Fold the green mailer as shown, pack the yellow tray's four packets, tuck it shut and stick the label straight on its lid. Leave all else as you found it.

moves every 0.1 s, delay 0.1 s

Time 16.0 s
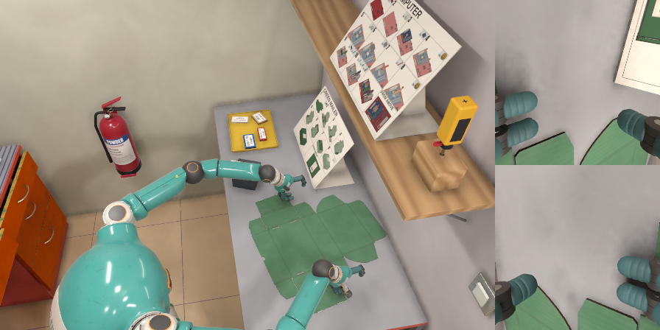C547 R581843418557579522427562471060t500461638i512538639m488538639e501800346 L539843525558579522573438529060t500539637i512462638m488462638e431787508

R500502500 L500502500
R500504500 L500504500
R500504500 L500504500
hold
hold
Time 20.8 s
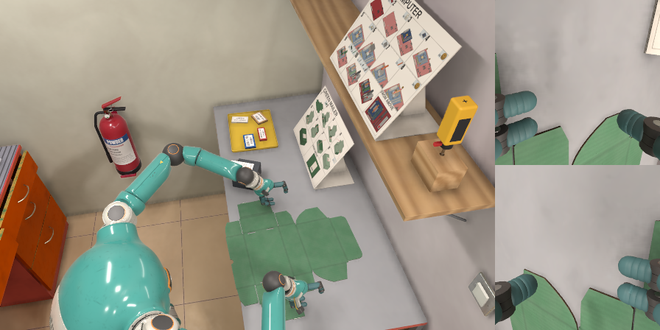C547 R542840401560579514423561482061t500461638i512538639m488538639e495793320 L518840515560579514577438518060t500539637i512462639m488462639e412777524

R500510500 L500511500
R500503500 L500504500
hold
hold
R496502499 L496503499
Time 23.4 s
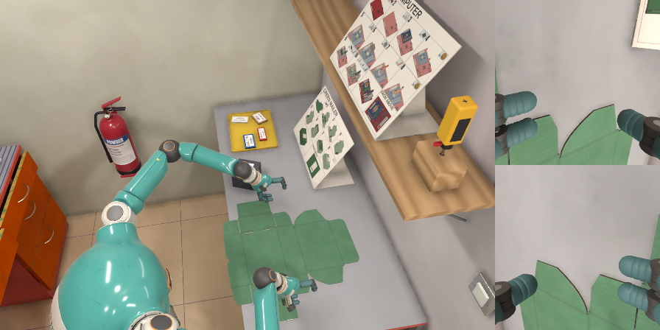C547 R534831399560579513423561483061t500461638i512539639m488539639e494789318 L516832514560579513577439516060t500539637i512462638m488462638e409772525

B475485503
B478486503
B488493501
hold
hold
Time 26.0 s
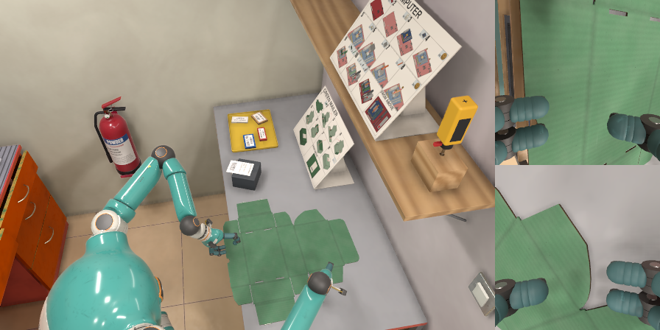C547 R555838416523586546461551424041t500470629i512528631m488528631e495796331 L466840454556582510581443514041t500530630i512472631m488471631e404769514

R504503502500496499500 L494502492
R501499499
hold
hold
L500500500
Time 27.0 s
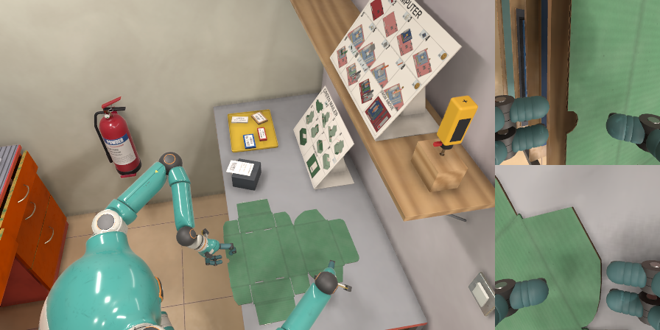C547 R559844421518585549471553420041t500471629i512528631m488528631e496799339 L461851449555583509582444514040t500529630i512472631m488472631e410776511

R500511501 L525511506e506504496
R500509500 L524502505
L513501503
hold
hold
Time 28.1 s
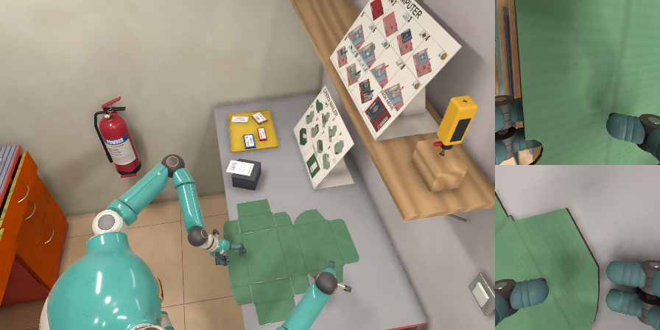C547 R559847422518586549471552420040t500471629i512528631m488528631e496801340 L470854450555583509582444514041t500529630i512472631m488472631e412778510

Ri500499500m500499500 L503476500e495482500
L504471501e494479499
L505466501e493477498
R500500500 L505464501e492477498
L505462501
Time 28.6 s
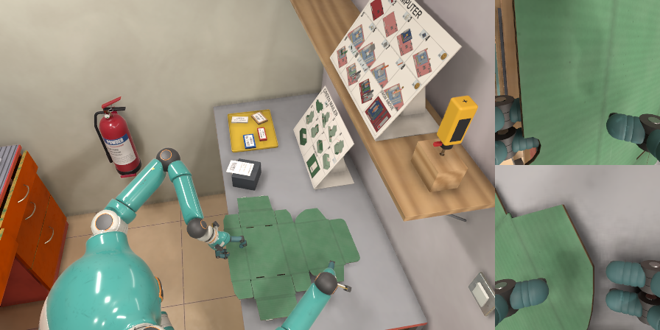C547 R559846422519585549471553420040t500471629i512528631m488528631e496801340 L472841451555583509582444514041t500529630i512472631m488472631e409768510

L504471501i500500499
L502487500
R501500504
R503500511500499500500
R504501516500498500500
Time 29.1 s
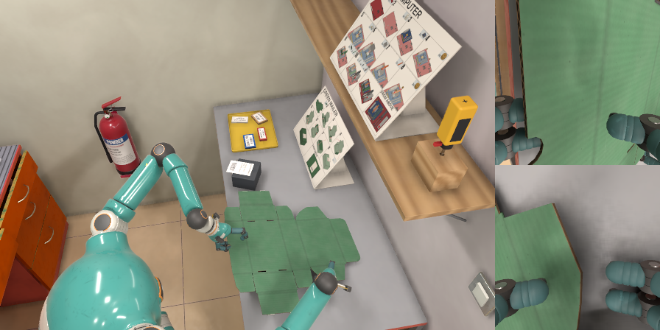C547 R559846422519585549471553420040t500471629i512528631m488528631e496801341 L474827451555583509582444513041t500530630i512472630m488472631e406762509

R504500517500498500500
R503500513500498500500
hold
hold
hold
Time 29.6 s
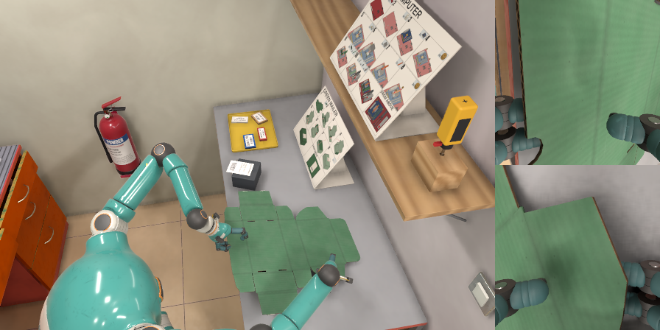C547 R561846429517585550473553419040t500471629i512528631m488528631e495800351 L474827451555583509582444513041t500530630i512472630m488472631e406762509

R499499502503497499500 L498514500i500501500
R497498505507494499500 L496527500
R497498506508494498500 L495532499e507516501
R497497505507494498500 L495532499e508517499
R498498502504496499500 L495527499e507516499
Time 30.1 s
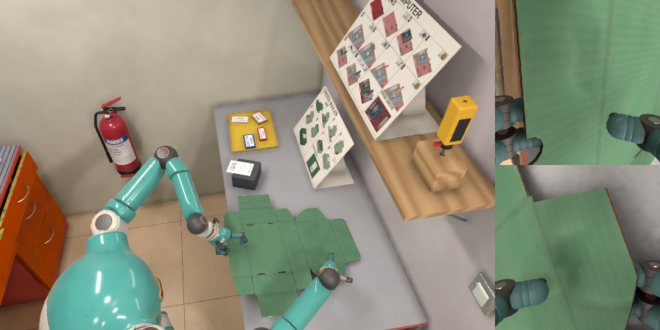C547 R560846431515581556479558422040t500471629i512528631m488528631e495803348 L473835451555583509582444514041t500530630i512472630m488472631e408767510

L496521499
L496516499
L494514499
L492510499
Rm500500499 L490507498
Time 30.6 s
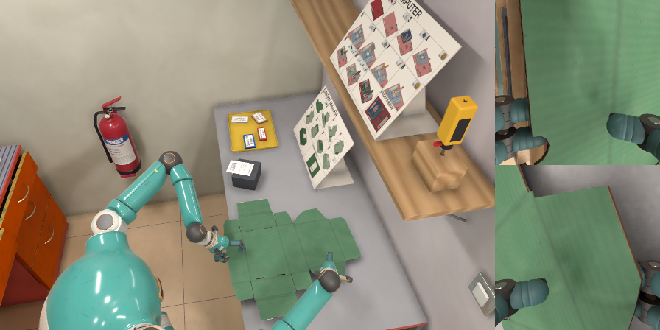C547 R560845432514578561483563424040t500471629i512528631m488528631e495803347 L470848450555583509582444514041t500530630i512472630m488472631e411774510

L488504498
L487501497
L491499498
hold
hold
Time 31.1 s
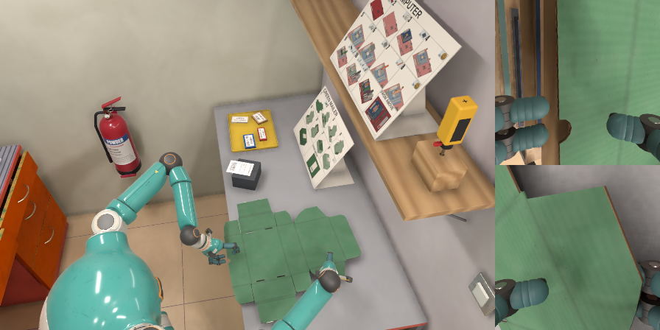C547 R560845432514578561483563424040t500471629i512528631m488528630e495803347 L464850449555583509582444514041t500530630i512472630m488472631e410776511

hold
Re500500499 L501478500t500505503i500491506m500492506e495480499
L503456500t500510510i500487515m500488515e490465497
L507455500503503500500t500523515i500480514m500481513
L512467500507507499500t500524511i500479508m500479508
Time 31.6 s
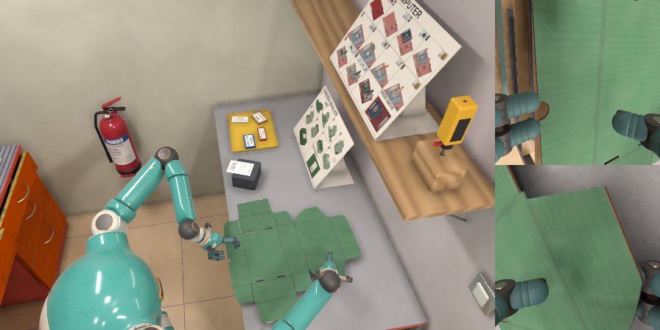C547 R560845432514578561483563424040t500471629i512528631m488528630e495803347 L465838449556583509582444513059t500537637i512461641m488461642e408768511

R500500501 L519482500513513498500i500484503m500484503
L524495499518518497500
L526500498521520497500
Rm500499500 L525501498522519497500t500501500e517493483
L525501499522519498500t500501500
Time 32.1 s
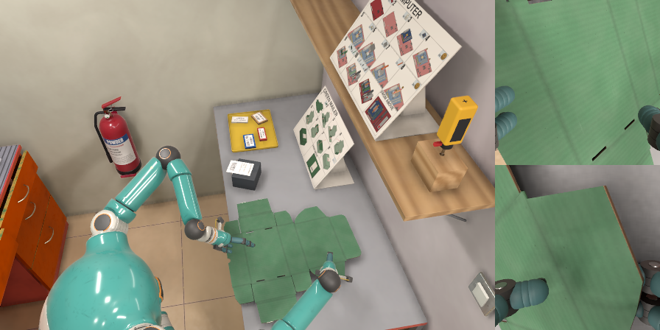C547 R560845432514578561483562424040t500471629i512528631m488528630e495803348 L477831449563576516576442471099t500558645i512442647m488442647e411762505

L525500499522519499500
L525501499523518499500
L525501498524517499500
L526500498524516499500e516493477
L526500498524516500500
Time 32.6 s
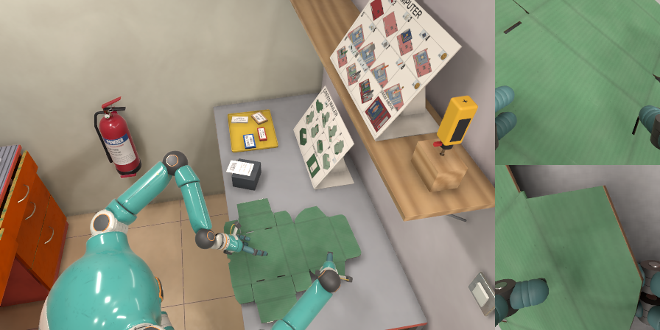C547 R560845432514578561483562424040t500471629i512528631m488528631e495803347 L491831448572565524557464426100t500559646i512442647m488442647e420759496

L525500498525515501500
L525501499525514501500
L525501499525513501500
L523500499524512501500e512496475
L514499499514507501500
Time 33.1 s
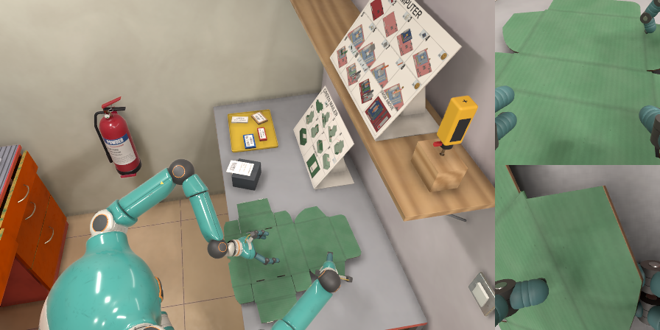C547 R560845432514578561483562424040t500471629i512528631m488528631e495803348 L505832447579552531533506406100t500559646i512442647m488442647e428757482

L504500499504502501500
hold
hold
hold
L500520500
L500538500
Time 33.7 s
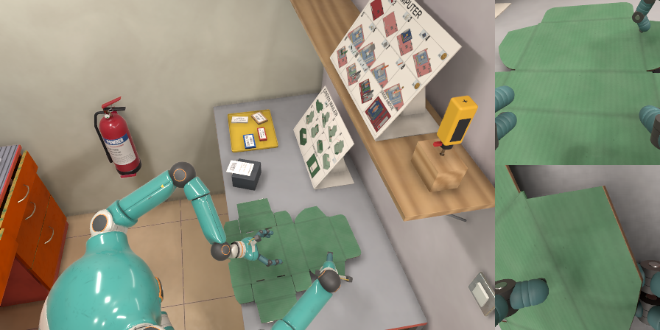C547 R560845432514578561483563424040t500471629i512528631m488528631e495803348 L508831446580550532529514405100t500559646i512442647m488442647e429756478

L500539500
L500528500
L499515500e504509497
hold
L499501500501501500500
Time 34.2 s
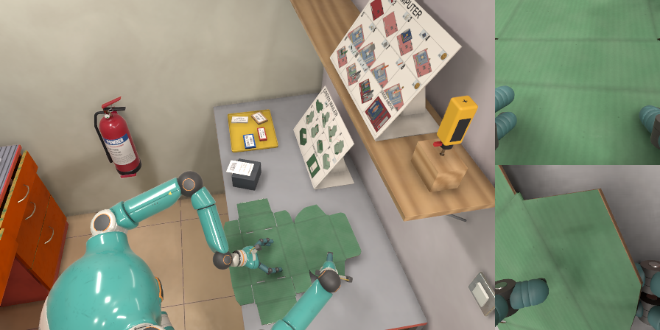C547 R560845432514578561483562424040t500471629i512528631m488529631e495803347 L508847446580550532529513405100t500559645i512442647m488442647e434768477

Rm500498499
hold
R500499500501499500500 L500502500
R500499503501496500500 L500505500
R498499506502493500500m500497499 L499507500
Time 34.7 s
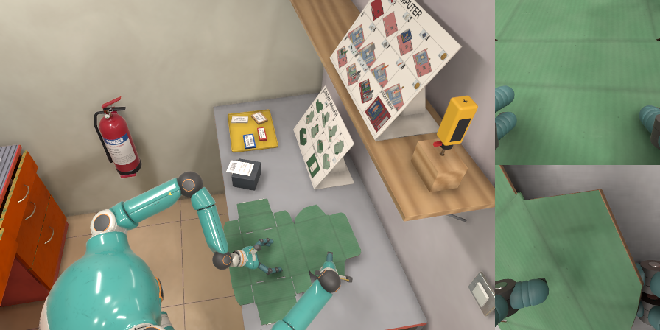C547 R560845432514578561483563424040t500471629i512528631m488529631e495804347 L508847446581549532529513405100t500559645i512442647m488442647e434768477

R494496509507488500500
R489494509511484499500 L499506501
R486492506511484498500m500496498 L499506500501500502500
R484490504511484496500
R485490504510484493500
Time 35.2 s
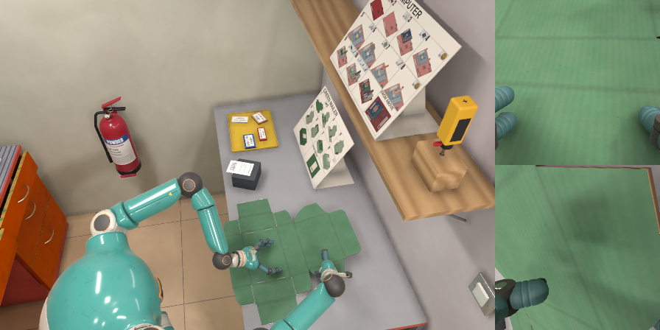C547 R555842436500568573502573432041t500471629i512528631m488529631e495806350 L508848446582549531529512405099t500558645i512442647m488442647e434769477

R486491503508484490500 Lt500502500
R486490502508485489500
R484491502509486490500
R480491503510487491500i500500499m500495498 Lt500503500
R478491503511489492500
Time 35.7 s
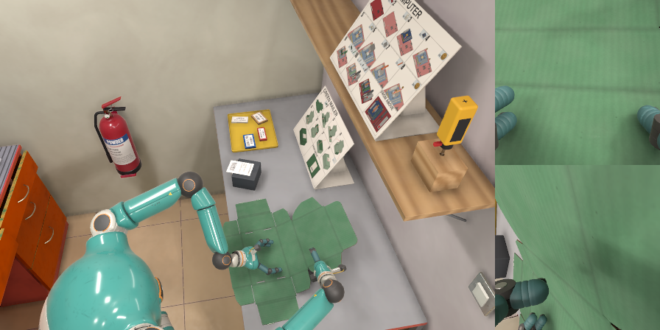C547 R547837437488556582535580450041t500471629i512528631m488529631e494811345 L508848446582549531529511405098t500557646i512442647m488442647e434769477

R484494503507493496500 Lt500504500
Lt500505500
Rm500494499
Lt500506500
R497500501501499500500 Lt500506499
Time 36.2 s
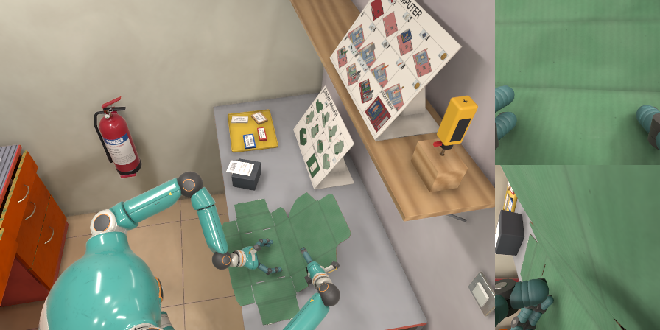C547 R541834438484549586546581463041t500471629i512528630m488529630e493814341 L508848446582549531529511405098t500557646i512442647m488442647e434769477

R489497498507493497500m500494499 Lt500507499
R481493494513488494500i500500501 L501506500
R478492492513485491500 L500507500t500507499
R476492491511484489500 L500507500
R473493492507485489500m500494498 Lt500506499
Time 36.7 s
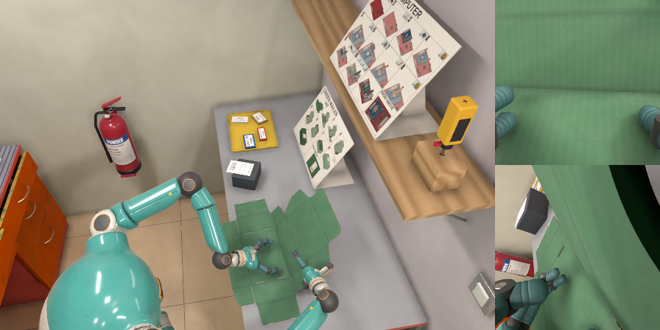C547 R533830436473536589561578487041t500471629i512528631m488529631e491819338 L508848446582549530529511405100t500559646i512442647m488442647e434769478

R472495493504487490500
R472499495501491490500 L500508500
R470503496498494491500
R469508497496497491500m500492498
R470513498496499491500m500492498 L500508500
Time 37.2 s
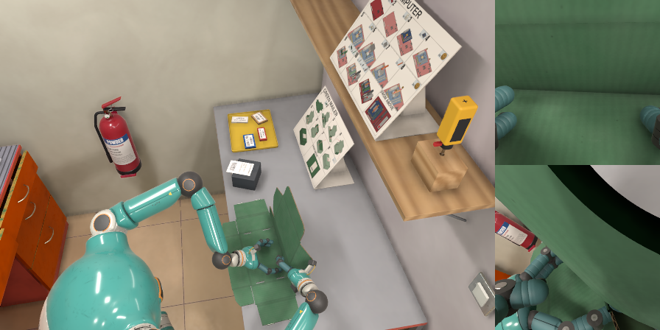C547 R518828432466539586578563501041t500471629i512528631m488529630e489822330 L508848446582549530529511405101t500560645i512442647m488442647e434769478

R472515498497499490500
R476515498498498490500 L500509500
R484512500498498494500m500496500
hold
Lt500504500
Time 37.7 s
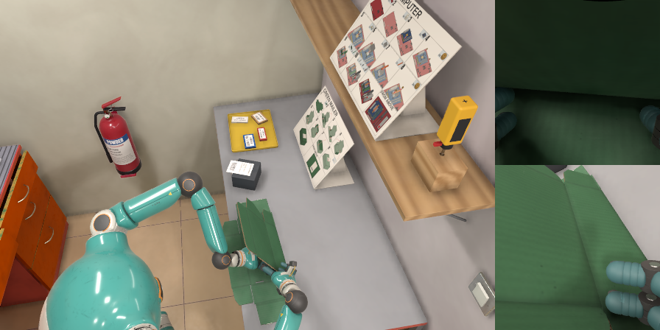C547 R508833431473548584588548501040t500470630i512528631m488528629e487823320 L508848446582549530529509405100t500560645i512442647m488442647e434769478

Rm500495501
Rt500501500
R499505501499500504500
R509500503500501509500m500496502
R520495504500501514500
R528494505501500516500t500501499 Lt500504499
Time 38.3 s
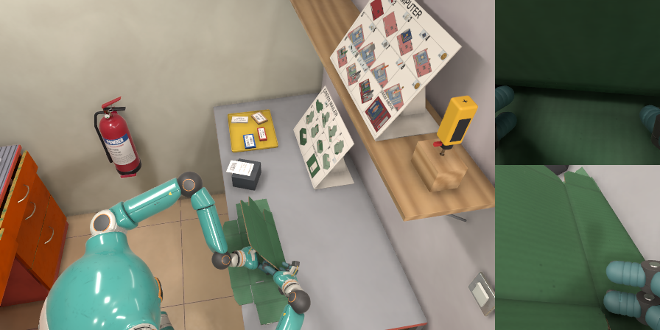C547 R511832432470545584585553501039t500470630i512528631m488526630e487823321 L508848446582549530529510405100t500560646i512442647m488442647e434769478

R531496505502500516500
R530500505501503514500m500501501
R530503506499508513500
R530506507496513514500m500502500 Lt500503500
R529508507493516514500m500503499
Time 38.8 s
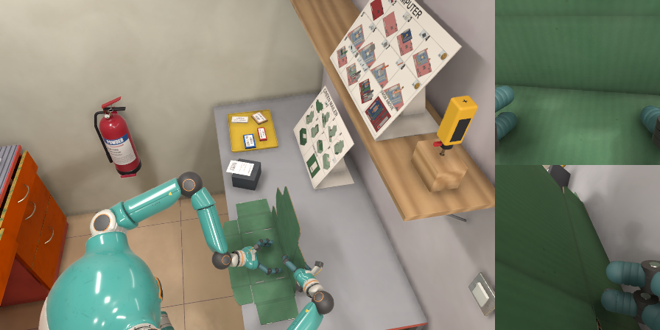C547 R525829434465535587570572499038t500471629i512528631m488525631e490822334 L508848446582549530529510405101t500560645i512442647m488442647e434769478

R524508503491514511500
R520507496491512508500 Lt500503500
R515504484493507504500m500501500 Lt500503500
R509503474
R508502470499501500500
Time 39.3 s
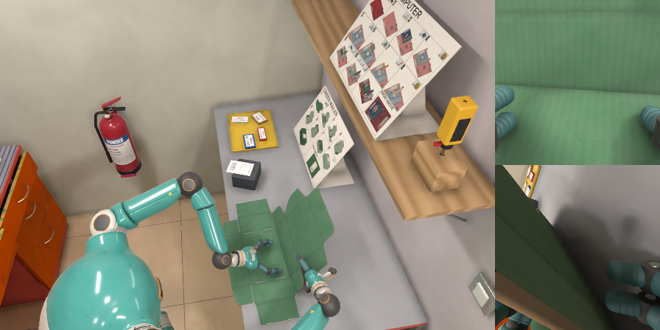C547 R537833431478542588552581474039t500471629i512528631m488527630e491818335 L508848446582549530529510405101t500560645i512442647m488442647e434769478

R507502472
R505501483
hold
R501501500499500501500 Lt500502501
hold
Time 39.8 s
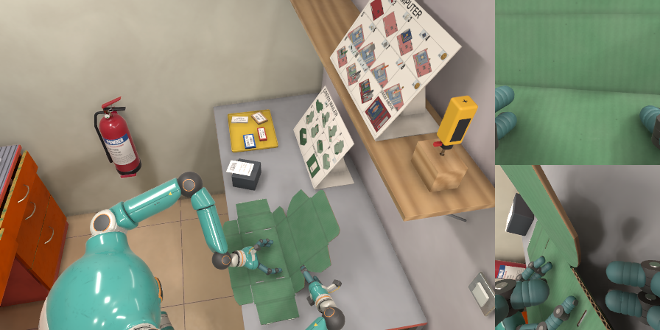C547 R539833421479542588552581474039t500471629i512528631m488528630e490818328 L508848446582549530529510405100t500560645i512442647m488442647e434769478

R501501500500500500500 Lt500502500
R501501499499501501500t500496500i500504499m500504500 L499505501t500498500i500504500m500503500
R499499491494505506500t500492506i500512510m500513511 L494486501503498503500t500489500i500512500m500511500
R497496483489510510500t500485515i500515515m500516515 L487464499t500488500i500512500m500511500e490468499
R495494479486513512500t500478515i500519513m500519513 L482452497499497500500i500512497m500511498e484461504
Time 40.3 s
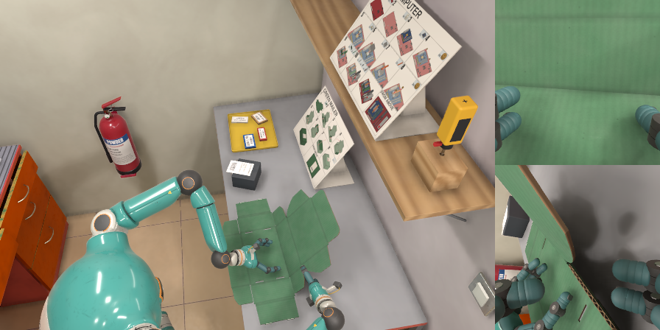C547 R539833418481547586545583465054t500465633i512536637m488536637e490817325 L506844447581550532530512405087t500553646i512449647m488449647e433767478

R494495478486513513500m500512506 L477460495494496500500t500495500i500512491m500511492e483470508
R495496479486512514500i500508502m500508502 L476481496486492500500t500496499i500513485m500512487e486486514
R493495480485511513500 L476497496478488499500t500494495i500511487m500512486e490500518
R480496486485508507500 L477504496475486498500t500492491i500503493m500509491e492507520
R466497492485504501500 L477504496474485498500t500491488i500503498m500504496e492509519
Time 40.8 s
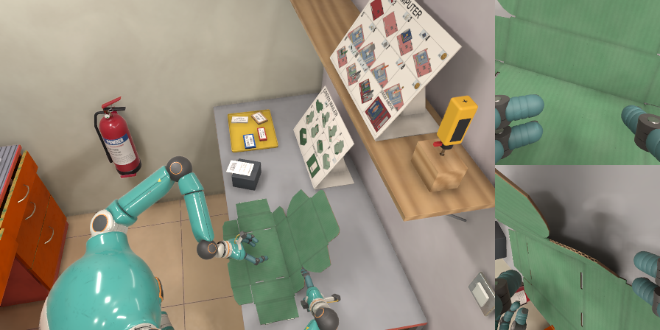C547 R535830407486565575514576437090t500446646i512553647m488553647e489806313 L493831444577557529543488411057t500543643i512469632m488468632e426755484

R459498494485501498500 L476504496475485499500t500489488i500503499m500503499
R458497497484500496500 L476504496475484499500t500492495i500502499
R466500507483501495500 L476505496476483500500t500498504i500505499m500506499
R476501517482502493500 L476505496476482501500t500504503i500501500m500501500
R484502524480503491500 L477505496476482501500t500500496m500499500e492508513
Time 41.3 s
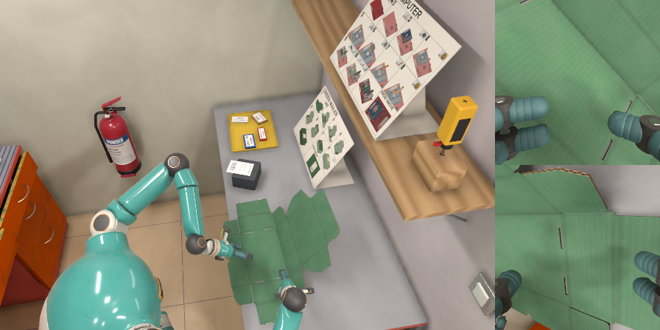C547 R515831407493585552515552416090t500446646i512553647m488553647e488796308 L479833442569569522567452443041t500532634i512473630m488474630e421761495

R488502527480504490500 L477504497478482501500t500498495
R489502528480505490500 L476504496478481502500t500497496
R489503528480505490500 L476505496478480502500t500499500i500502500m500502500
R489503528480504489500 L477504496479479503500t500498499i500499500m500500501
R489503526481504490500 L478504496481480503500t500499500m500499500e493505510
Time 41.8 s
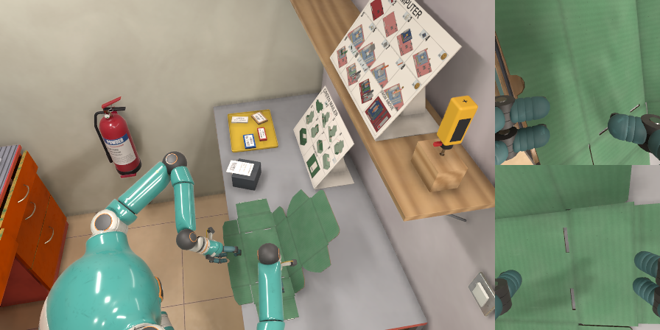C547 R509832420513598515513513402090t500446646i512553647m488553647e496791335 L466835440559579513580441495040t500530630i512473630m488473630e417766502

R493501516489503494500 L487502498488488502500m500499500e495502504
hold
R501501499500500500500
hold
hold
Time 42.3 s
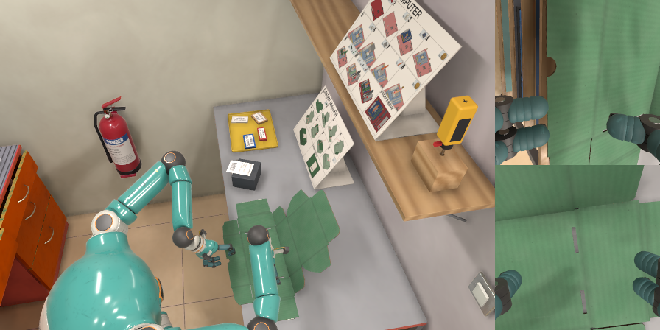C547 R507833426521598501510498401090t500446646i512553647m488553647e496789352 L461836439555583510582444515041t500530630i512472630m488472631e415768505

hold
R500500500
R500500501500499500500 L499500500500499500500 B500501498
R500500503 L499500501 B500502495
R500500505500498500500 L499500502500499500500 B500504493
R500500506500498500500 L499501502500498500500 B499505491
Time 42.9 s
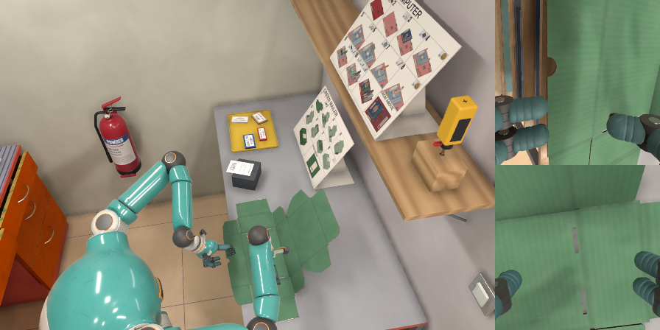C547 R507833426521598501511499401090t500446646i512553647m488553647e495789352 L461836439555583510581444515041t500530630i512472630m488472631e416768505

R499500507500498500500 L499501503500497500500 B499506489
R499500507500497500500 L499500503500497500500 B499507486
R500500508500497500500 L499500504500497500500 B499508484
R500500510500497500500 L498500504500497500500 B499508483
R500500511500496500500 L498500504500496500500 B499509482
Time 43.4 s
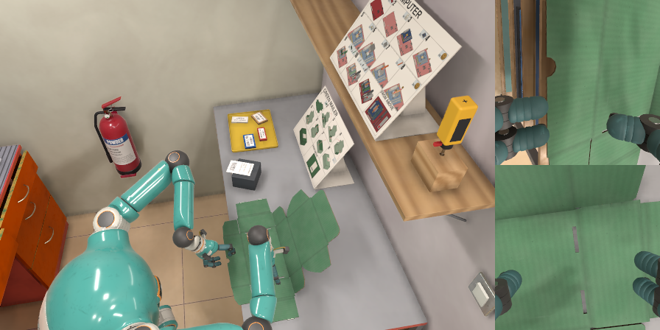C547 R507833426520598501511498401090t500446646i512553647m488553647e492789352 L461836439555583510581444515041t500530630i512472630m488472631e419768505

R500500511500496500500 L498500504500496500500 B498510480
R500500511500496500500 L498500505500496500500 B498511479
R499500512500496499500 L498500505500496500500 B499511478
R500500513500495499500 L498500505500495500500 B499511478
R500501513500495500500 L498501506500495500500 B498512477
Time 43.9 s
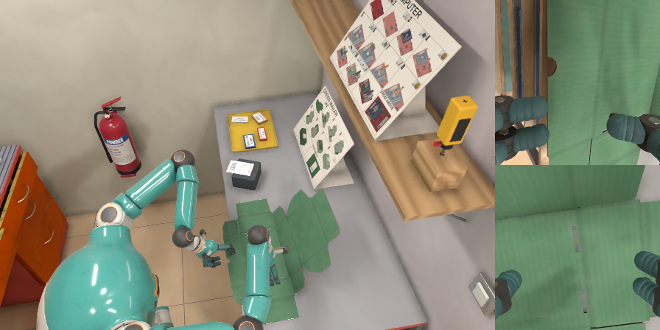C547 R507833426521598501511498401090t500446646i512553647m488553647e485788353 L461836439555583510581444515041t500530630i512472630m488472631e425768506

R500500512500495500500 L498500505500496500500 B498512477
R499499513500495500500 L497500505500495500500 B499512477
R500500513500496500500 L498500505500495500500 B499511477
R500501512500496500500 L499500505500496500500 B498511478
R500500511501496500500 L498500505500496500500 B498511479
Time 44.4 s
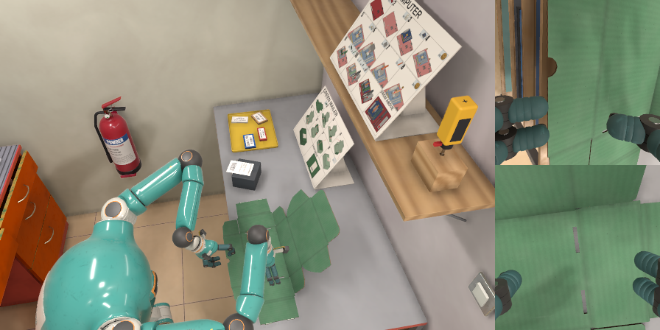C547 R507833426521598500511498401090t500446646i512553647m488553647e478788354 L461836440555583510581444516041t500530630i512472630m488472631e432769506

R499499511501496500500 L497500505500496500500 B499510479
R499500511500496500500 L499500505500496500500 B499509481
R501501509500496500500 L500500503500496500500 B499509483
R500500509500497500500 L499500503500497500500 B499508484
R499500508500497500500 L498500503500497500500 B499507486
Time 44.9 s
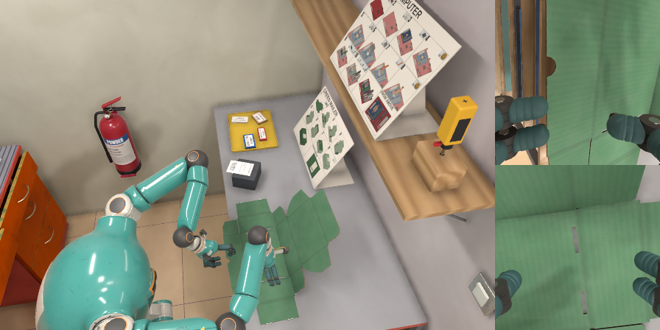C547 R507833426521598501511499401090t500446646i512553647m488553647e472788355 L461836439555583510581444516041t500530630i512472630m488472631e438769506

R500500506500498500500 L499500503 B499506488
R501500505500498500500 L499500502501498500500e500495499 B499505490
R500500504 B499504492
R499500503500499500500 L500500500500499500500 B500503495
B500502497
